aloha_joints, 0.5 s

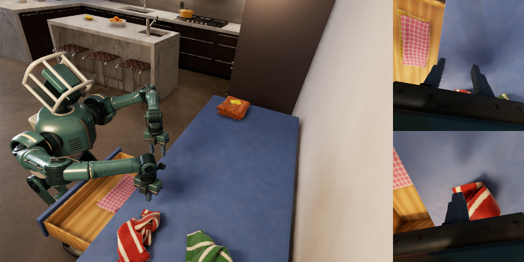R joints 110 19 -109 62 -67 88 -50, 574 -132 921, -1 0 -100, 100 -1 -1, 0. L joints 116 19 -97 78 -71 94 149, 508 70 1000, 8 1 -100, 100 1 8, 50. Torso joints 261. Base. Camera 936 -701 1761, -25 78 -57, 93 36 10
[2.027, 0.336, -1.701, 1.362, -1.232, 1.648, 2.592, 0.46, 1.916, 0.327, -1.909, 1.086, -1.172, 1.541, -0.868, 0.00, 0.261, 0.000, 0.000, 0.000]

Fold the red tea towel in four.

[2.029, 0.353, -1.690, 1.414, -1.268, 1.643, 2.440, 0.46, 1.886, 0.312, -1.913, 1.030, -1.183, 1.532, -0.907, 0.00, 0.261, 0.000, 0.000, 0.000]
